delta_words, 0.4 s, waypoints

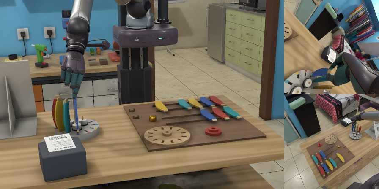R -233 394 1268, -21 97 -12, 20 -8 -98, 5, tips 16 32 124, 16 59 126, 6 45 65, -10 42 58, -22 41 52. Base. Camera 561, -1 30 95, 100 3 0

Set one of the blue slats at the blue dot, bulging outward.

R left 1 down 1 tipaway 2 ccw 2 tipleft 1 close 5t501507498i501493498m500500500r500499500l500500500
